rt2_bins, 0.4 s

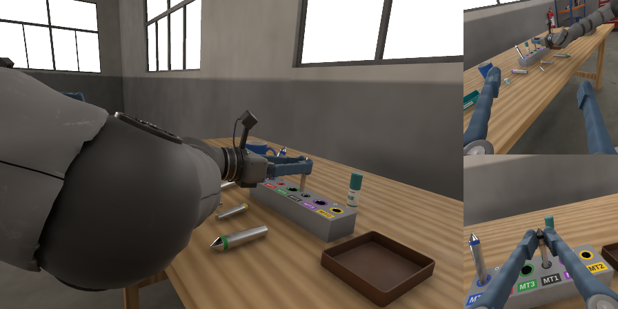R 779 -127 122, 98 -18 -9, -18 -98 0, 11. L 352 331 203, 62 -77 -13, -75 -55 -37, 124. Camera 325 -519 286, 54 80 -25, 83 -55 5

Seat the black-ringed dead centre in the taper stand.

0 133 127 126 127 125 127 255 128 128 128 128 128 128 0
